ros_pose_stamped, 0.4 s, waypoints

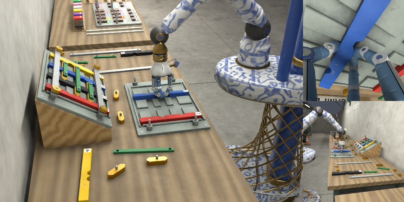R 436 332 33, -8 15 -99, -38 91 17, 15, tips 0 -35 146, 5 3 146, -5 3 146. Base. Camera 202 1645 784, 18 -84 -51, -98 -21 0
pose: {position: {x: 0.4355, y: 0.3317, z: 0.0329}, orientation: {x: 0.198, y: -0.976, z: -0.081, w: 0.025}}
gripper: {position: 0.0149}
thumb: {thumb_x: 0.0000, thumb_y: -0.0347, thumb_z: 0.1460}
index: {index_x: 0.0049, index_y: 0.0031, index_z: 0.1456}
middle: {middle_x: -0.0050, middle_y: 0.0032, middle_z: 0.1455}
base: {forward: 0.0000, left: 0.0000, turn_left: 0.000}

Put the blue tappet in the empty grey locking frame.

pose: {position: {x: 0.4351, y: 0.3323, z: 0.0334}, orientation: {x: 0.198, y: -0.977, z: -0.079, w: 0.024}}
gripper: {position: 0.0123}
thumb: {thumb_x: 0.0000, thumb_y: -0.0277, thumb_z: 0.1435}
index: {index_x: -0.0037, index_y: -0.0014, index_z: 0.1401}
middle: {middle_x: 0.0035, middle_y: -0.0013, middle_z: 0.1400}
